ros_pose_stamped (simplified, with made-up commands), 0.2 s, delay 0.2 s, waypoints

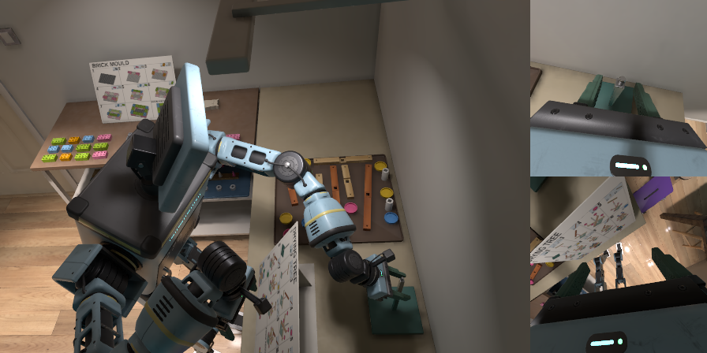R 431 -199 403, 0 0 -100, 0 -100 0, 110. L 756 95 178, 71 30 -64, 37 -93 -2, 55. Base. Camera 727 -471 1274, -35 56 -75, 91 39 -12
right_pose: {position: {x: 0.4309, y: -0.1986, z: 0.4032}, orientation: {x: -1.000, y: 0.000, z: -0.001, w: 0.000}}
right_gripper: {position: 0.1100}
left_pose: {position: {x: 0.7561, y: 0.0953, z: 0.1781}, orientation: {x: -0.889, y: -0.165, z: -0.417, w: 0.089}}
left_gripper: {position: 0.0553}
base: {forward: 0.0000, left: 0.0000, turn_left: 0.000}

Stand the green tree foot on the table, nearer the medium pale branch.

right_pose: {position: {x: 0.4309, y: -0.1988, z: 0.4031}, orientation: {x: -1.000, y: 0.000, z: 0.000, w: 0.000}}
left_pose: {position: {x: 0.7561, y: 0.0950, z: 0.1780}, orientation: {x: -0.890, y: -0.163, z: -0.415, w: 0.092}}
left_gripper: {position: 0.0153}
base: {forward: -0.0007, left: -0.0003, turn_left: 0.000}
